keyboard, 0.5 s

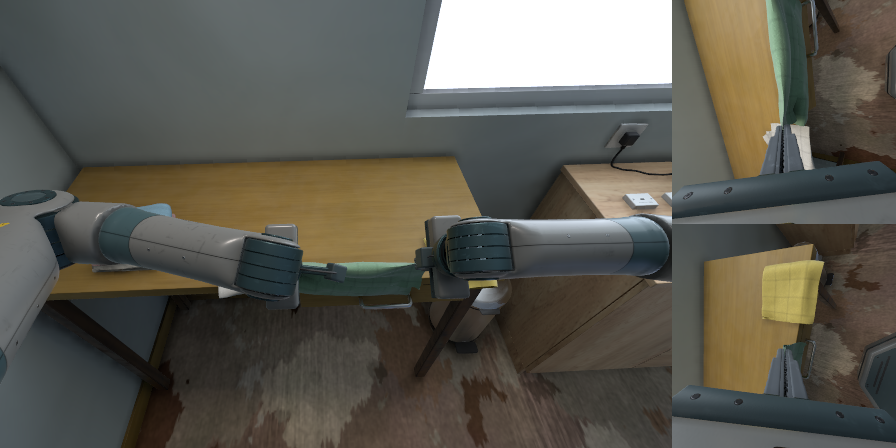R 175 560 381, -2 86 51, 4 51 -86, 2. L -89 554 372, -3 83 56, 4 56 -82, 2. Base. Head -3 49. Camera 1489, 0 75 66, 100 0 0

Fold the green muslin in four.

R> a2 r5 w25 k7 z3 L> a2 r3 w25 k8 l1 z3
